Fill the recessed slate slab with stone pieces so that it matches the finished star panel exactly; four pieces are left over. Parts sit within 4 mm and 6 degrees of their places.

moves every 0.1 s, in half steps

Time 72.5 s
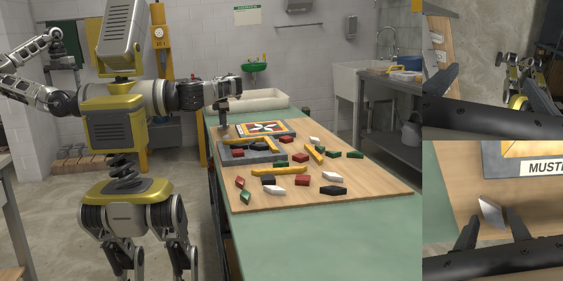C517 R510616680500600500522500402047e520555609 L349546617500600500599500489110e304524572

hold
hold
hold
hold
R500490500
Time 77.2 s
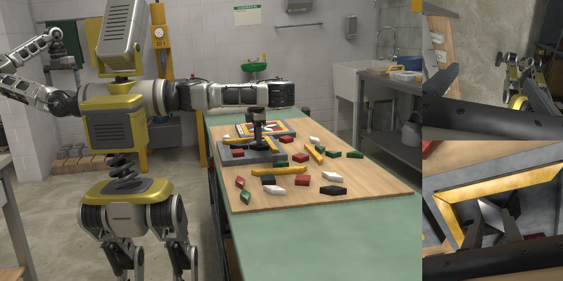C517 R543611592501600500508500400030e553550521 L349546617500600500599500489110e304524572

R500500500500500500505
hold
hold
hold
R500492500
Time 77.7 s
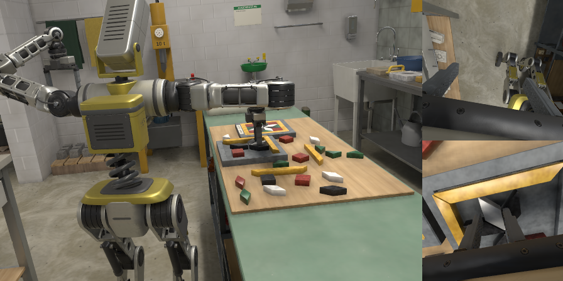C517 R543611592501600500508500400035e553550521 L349546617500600500599500489110e304524572

R500484500
R513480495500504500500
R531484485500508500511
R558486473499512502500
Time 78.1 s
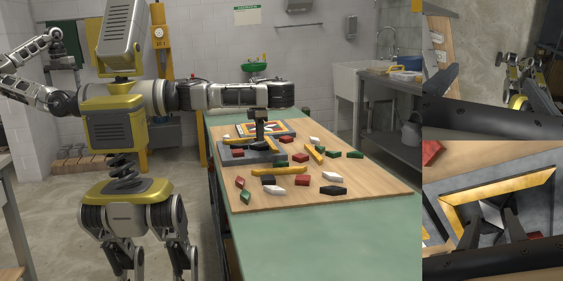C517 R546607591501600500505500400046e553549519 L349546617500600500599500489110e304524572

R583486462499514502500e482506461
R598488458500516500500e484508462
R598490456501516498500e486506472
R598492456501516498500e491500481
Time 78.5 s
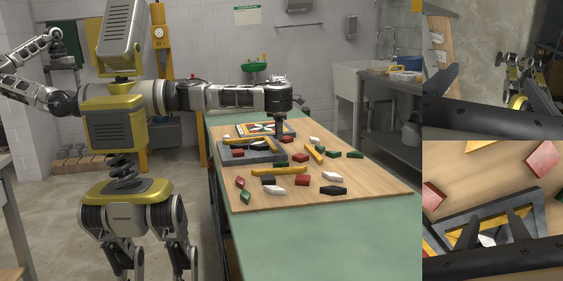C517 R563605583500600500495500400046e549551512 L349546617500600500599500489110e304524572

R598494456500516500500e495500491
R598498456500514500500
R598500456498514499500
R598502456499516497500
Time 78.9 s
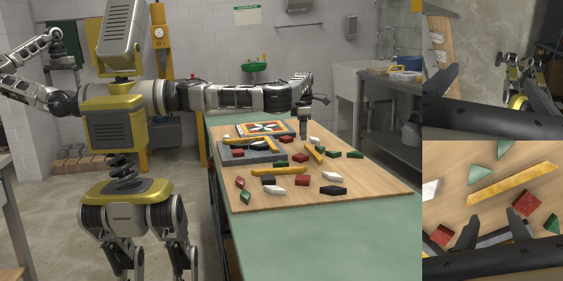C517 R586604573499600500483500401046e549550511 L349546617500600500599500489110e304524572

R598504458499516497500e509502524
R598506458501514498500e515504531
R598508458500514500500e517502540
R595510459499514497500
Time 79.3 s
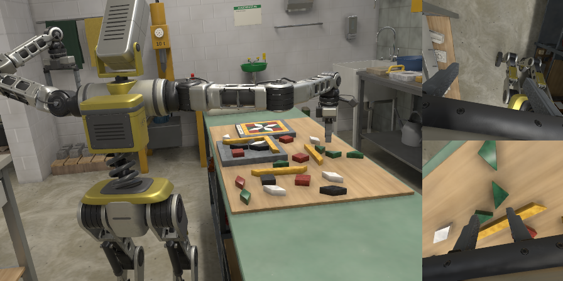C517 R607605564499600500472500404046e552550517 L349546617500600500599500489110e304524572

R591514464499514497500
R580516468499514497500
R564516474498512499500
R542510484499510497500
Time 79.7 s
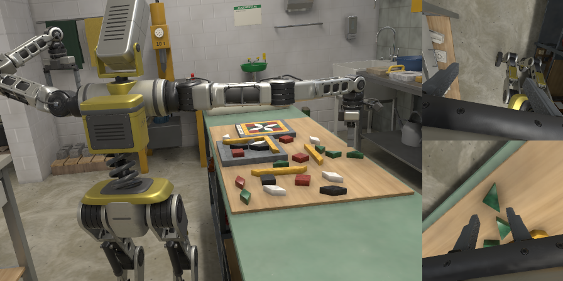C517 R622607557499600500463500407046e556550532 L349546617500600500599500489110e304524572

R520504494
hold
hold
R501500503500500500500
